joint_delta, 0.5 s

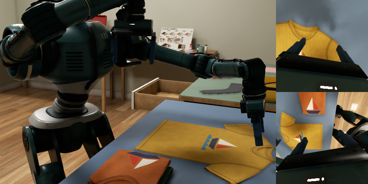R joints 108 7 -71 98 -68 107 -35, 322 38 1120, 0 0 -100, -73 -68 0, 103. L joints 71 39 -62 71 61 -93 -126, 603 320 895, 18 11 -98, 48 -88 -1, 104. Torso joints 354. Base. Camera 1074 -540 1262, -76 60 -25, 62 78 1

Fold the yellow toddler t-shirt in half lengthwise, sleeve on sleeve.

R493468443522480435732452 L493499499496497508500452 B500500500
